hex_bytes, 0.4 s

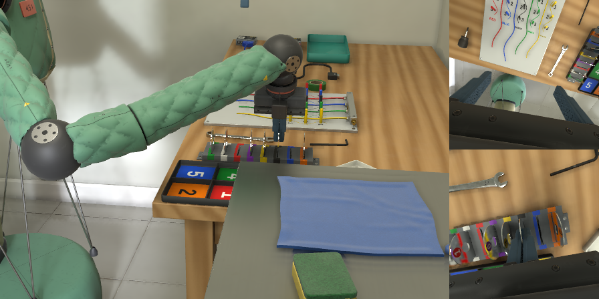R 127 545 1354, 3 97 25, 99 0 -12, 1. L 55 288 1655, 0 100 0, -6 0 -100, 110. Camera 606, 0 39 92, 100 -1 0

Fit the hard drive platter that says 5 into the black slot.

7DB7F585D800800800FFD7FC8007FD800800800000
